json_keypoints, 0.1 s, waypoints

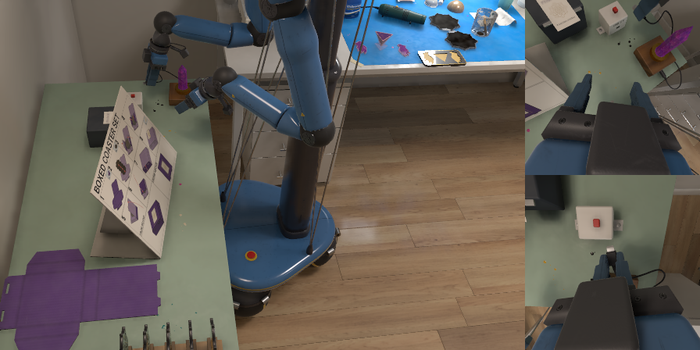R 405 -206 90, 28 4 -96, 14 -99 0, 16. L 296 -14 133, 46 -49 -74, -73 -69 1, 70. Base. Camera 410 1415 1288, -18 -67 -72, -98 19 6
{"right": {"points": [370.8, -211.4, 205.0, 401.9, -188.7, 90.0, 407.1, -224.3, 90.0]}, "left": {"points": [241.1, 44.7, 222.4, 263.0, -45.2, 133.6, 328.6, 16.8, 132.9]}, "base": [0.0, 0.0, 0.000]}

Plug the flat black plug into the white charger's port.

{"right": {"points": [366.3, -182.5, 182.1, 396.1, -173.7, 65.7, 395.2, -194.1, 65.7]}, "left": {"points": [241.1, 44.6, 222.4, 262.7, -45.6, 133.7, 328.9, 17.0, 133.0]}, "base": [0.7, 0.1, 0.000]}
